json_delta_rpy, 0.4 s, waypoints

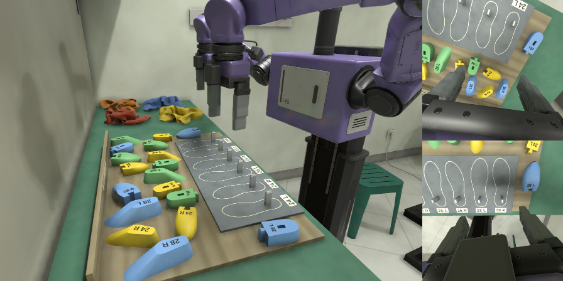R 369 -211 1066, 0 0 -100, 0 -100 0, 94. L 507 138 1078, 0 0 -100, 0 100 0, 94. Base. Camera 799 602 1249, -45 -81 -38, -88 48 1

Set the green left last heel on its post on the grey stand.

{"right": {"position": {"x": -1.2, "y": -0.8, "z": 0.0}}, "left": {"position": {"x": -0.7, "y": -0.3, "z": 0.6}, "rotation": {"roll": 0.0, "pitch": -0.1, "yaw": 0.0}}, "base": {"forward": -0.1, "left": 0.0, "turn_left": -9.3}}
